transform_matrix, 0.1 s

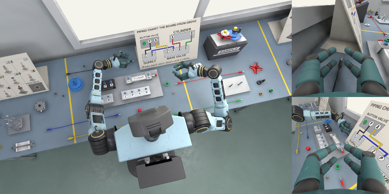R 403 -238 209, 40 79 -46, 89 -45 0, 17, tips 19 -17 131, 19 17 131, -19 17 131, -19 -17 131. L 620 25 60, 24 -91 -34, -97 -26 0, 18, tips 19 17 131, 19 -17 131, -19 -17 131, -19 17 131. Base. Camera -21 44 1302, 27 -6 -96, -21 -98 0
right matrix: 0.207 0.894 0.398 0.403 0.409 -0.448 0.795 -0.238 0.889 -0.001 -0.459 0.209; gripper: 0.017; thumb: 0.019 -0.017 0.131; index: 0.019 0.017 0.131; middle: -0.019 0.017 0.131; ring: -0.019 -0.017 0.131
left matrix: 0.093 -0.966 0.242 0.620 -0.327 -0.259 -0.909 0.025 0.940 0.005 -0.340 0.060; gripper: 0.018; thumb: 0.019 0.017 0.131; index: 0.019 -0.017 0.131; middle: -0.019 -0.017 0.131; ring: -0.019 0.017 0.131
base: 0.000 0.000 0.000

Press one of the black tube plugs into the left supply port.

right matrix: 0.205 0.894 0.398 0.403 0.409 -0.448 0.795 -0.238 0.889 0.000 -0.458 0.209; gripper: 0.018
left matrix: 0.093 -0.964 0.248 0.620 -0.333 -0.265 -0.905 0.024 0.938 0.002 -0.346 0.057
